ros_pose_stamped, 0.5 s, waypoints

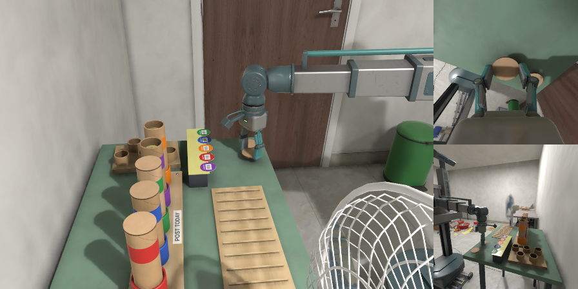R 733 -174 32, 0 0 -100, 50 -87 0, 52. Base. Camera 923 723 599, -8 -85 -51, -100 9 0
pose: {position: {x: 0.7335, y: -0.1738, z: 0.0320}, orientation: {x: -0.966, y: -0.257, z: 0.000, w: 0.002}}
gripper: {position: 0.0519}
base: {forward: 0.0000, left: 0.0000, turn_left: 0.000}

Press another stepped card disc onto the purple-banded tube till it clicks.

pose: {position: {x: 0.8530, y: -0.0866, z: 0.1669}, orientation: {x: -0.966, y: -0.257, z: 0.001, w: 0.001}}
gripper: {position: 0.0422}
base: {forward: -0.0002, left: 0.0000, turn_left: 0.000}
